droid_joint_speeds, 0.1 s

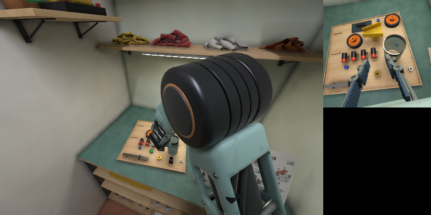R joints -58 26 -13 125 -101 14 131, 463 317 174, 59 14 -80, 24 -97 0, 46. Torso joints 401. Base. Camera 3 165 756, 78 28 -56, 33 -94 0

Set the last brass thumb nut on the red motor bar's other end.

[0.64, 0.47, 0.95, 0.14, -1.27, 0.78, 1.11, 0.67, 0.006, 0.000, 0.000, 0.00]
